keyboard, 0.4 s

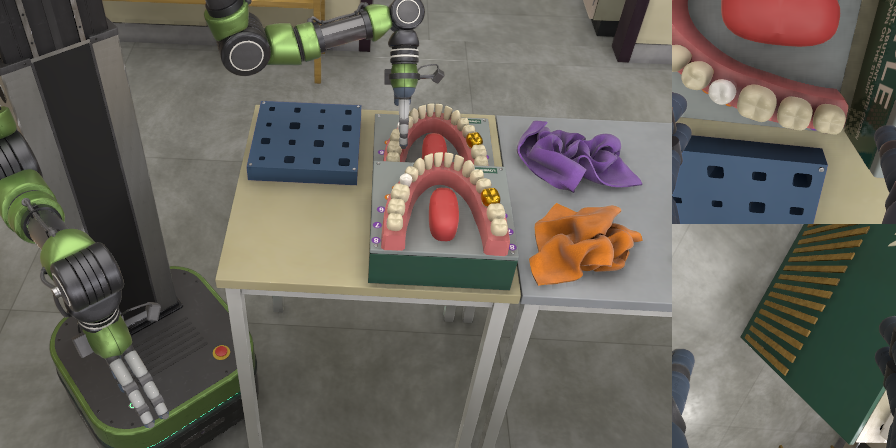R -290 990 610, 33 85 -41, 53 -53 -67, 126, tips 0 -75 146, 12 74 147, -12 74 147. L 159 1026 1347, 5 100 2, -5 2 -100, 126, tips 0 75 145, 12 -75 146, -12 -74 146. Base. Camera 1153, 1 71 70, 100 -1 0

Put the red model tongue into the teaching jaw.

L> a72 r35 s7 l2
